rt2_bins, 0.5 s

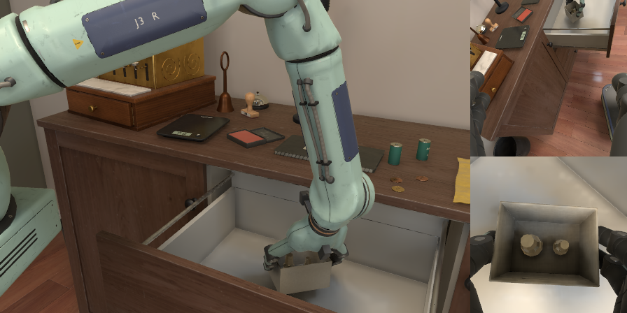R 377 -664 91, 50 18 -85, 34 -94 0, 109, tips 0 -69 176, 15 63 178, -15 63 178. L 423 76 539, 21 -73 -65, -95 -1 -30, 152, tips 0 92 177, 15 -91 178, -15 -91 178. Camera -372 -611 645, 91 11 -39, 12 -99 0

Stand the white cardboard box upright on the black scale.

0 103 156 214 128 128 136 97 128 128 128 128 128 128 128 128 128 128 128 128 128 128 128 0 128 128 128 128 128 128 128 128 128
